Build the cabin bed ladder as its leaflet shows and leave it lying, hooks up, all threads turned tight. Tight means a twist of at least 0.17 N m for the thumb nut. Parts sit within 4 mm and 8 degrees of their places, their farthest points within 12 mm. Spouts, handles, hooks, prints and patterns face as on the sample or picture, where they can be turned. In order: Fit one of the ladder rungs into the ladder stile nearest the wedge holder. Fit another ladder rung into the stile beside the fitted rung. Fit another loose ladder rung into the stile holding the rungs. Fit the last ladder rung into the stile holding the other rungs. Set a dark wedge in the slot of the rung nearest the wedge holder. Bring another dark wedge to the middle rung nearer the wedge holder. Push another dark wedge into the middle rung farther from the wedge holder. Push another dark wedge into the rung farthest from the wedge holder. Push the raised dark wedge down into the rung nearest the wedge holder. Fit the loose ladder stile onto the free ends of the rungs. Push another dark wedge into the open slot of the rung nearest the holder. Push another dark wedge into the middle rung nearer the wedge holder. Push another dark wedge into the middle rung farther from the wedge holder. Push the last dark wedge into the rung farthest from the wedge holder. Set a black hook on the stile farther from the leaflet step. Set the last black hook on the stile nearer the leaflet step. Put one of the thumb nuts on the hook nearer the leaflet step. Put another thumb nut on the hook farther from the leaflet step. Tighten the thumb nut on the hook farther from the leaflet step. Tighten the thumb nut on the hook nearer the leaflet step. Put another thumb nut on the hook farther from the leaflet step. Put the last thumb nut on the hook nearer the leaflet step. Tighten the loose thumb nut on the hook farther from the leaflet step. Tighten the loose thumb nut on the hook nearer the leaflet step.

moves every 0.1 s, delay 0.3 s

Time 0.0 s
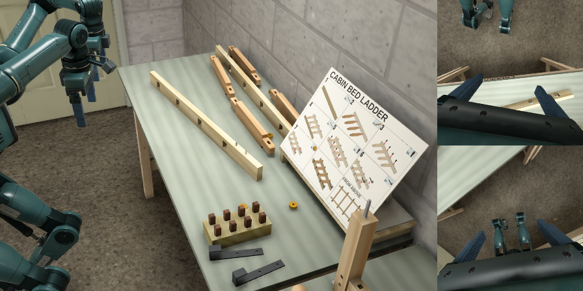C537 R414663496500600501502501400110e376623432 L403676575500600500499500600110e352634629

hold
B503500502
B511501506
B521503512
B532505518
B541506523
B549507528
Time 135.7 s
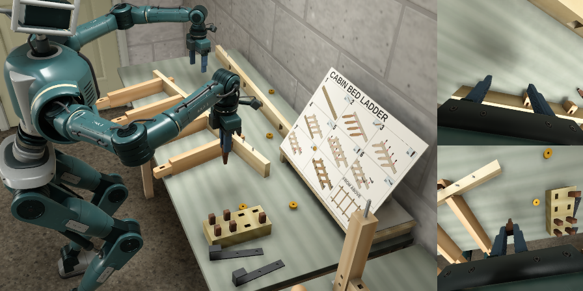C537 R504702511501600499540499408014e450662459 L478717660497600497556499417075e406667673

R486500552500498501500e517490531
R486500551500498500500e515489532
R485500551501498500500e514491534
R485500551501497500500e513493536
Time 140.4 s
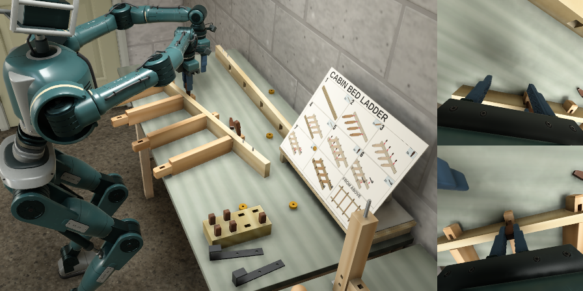C537 R470723630501600501556500417015e455664556 L478716660497600497556499417075e406667673

R499522499
hold
hold
hold
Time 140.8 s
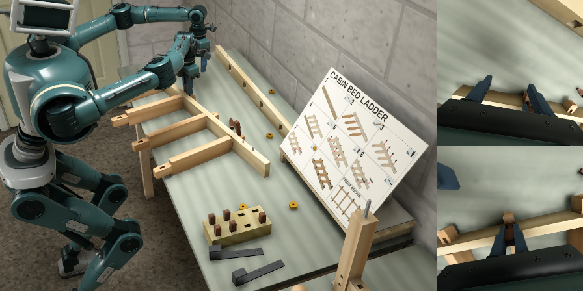C537 R470727630501600502556501417015e455667556 L478716660497600497556499417075e406667673

hold
R500511500
R500502500500500500517
R500500500
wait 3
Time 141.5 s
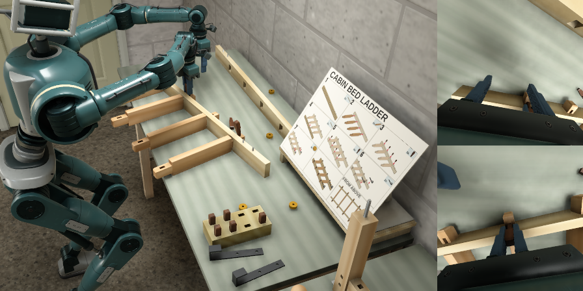C537 R470727630501600501556500417018e456666556 L478717660497600497556499417075e406667673

hold
R501492500
R501484500
R500480500
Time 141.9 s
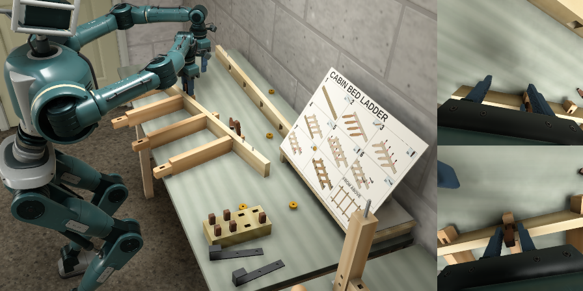C537 R470727630501600501556500417032e456666556 L478716660497600497556499417075e406667673

R499480500
R499482500499500501500
R499486501
R499492501
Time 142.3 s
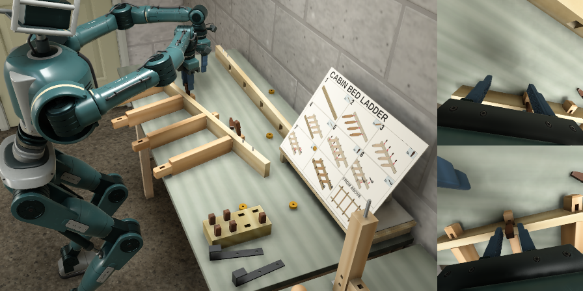C537 R470719630501600501556500417032e455663556 L478716660497600497556499417075e406667673

hold
hold
R501501500500500500468
hold
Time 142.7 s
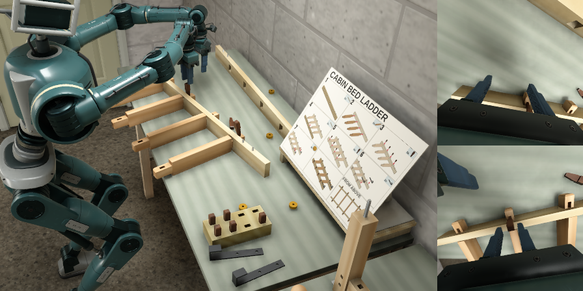C537 R469715630500600501556500417032e454661557 L478716660497600497556499417075e406667673

hold
hold
hold
hold
